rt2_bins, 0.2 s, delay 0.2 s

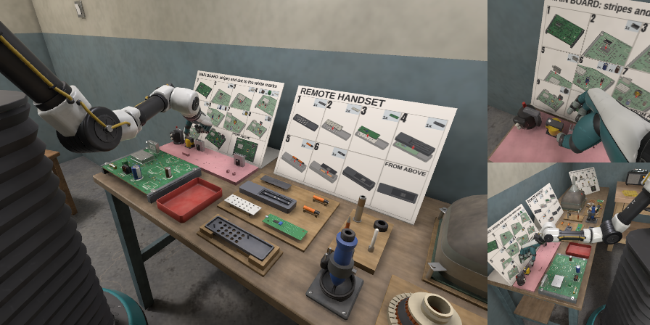R 589 -286 79, 20 43 -88, 91 -42 0, 25, tips 15 19 125, 15 75 125, 7 44 74, -10 40 66, -21 40 59. Base. Camera -293 -704 465, 85 21 -48, 24 -97 0

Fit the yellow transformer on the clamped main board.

0 130 134 119 127 129 128 187 128 128 128 128 128 128 128 128 128 128 128 128 128 128 128 128 128 128
